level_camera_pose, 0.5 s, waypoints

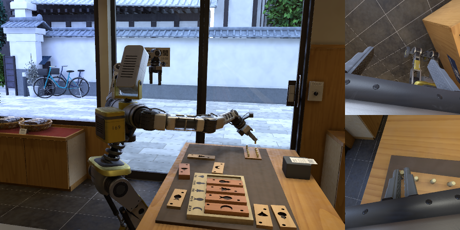R 501 475 1766, 71 69 12, 16 0 -99, 9. L -121 183 2176, 0 100 0, 55 0 -83, 110. Base. Camera 1403, 0 19 98, 100 -2 0
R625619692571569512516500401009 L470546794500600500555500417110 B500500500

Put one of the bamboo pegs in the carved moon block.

R605613646569570481473500404000
